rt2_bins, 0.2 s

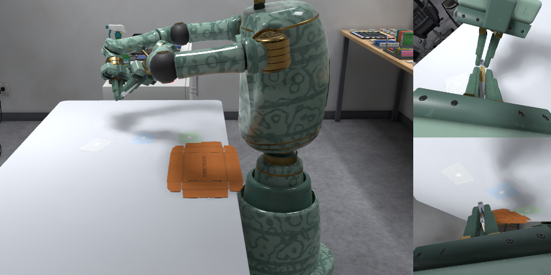R 606 -112 899, -17 67 -72, -65 -62 -43, 10. L 565 -93 933, 68 -24 -69, -66 -62 -43, 12. Base. Camera 307 1592 1405, -2 -93 -37, -100 2 0

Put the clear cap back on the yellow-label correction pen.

0 128 128 128 128 128 128 254 131 127 125 128 128 128 254 128 128 128
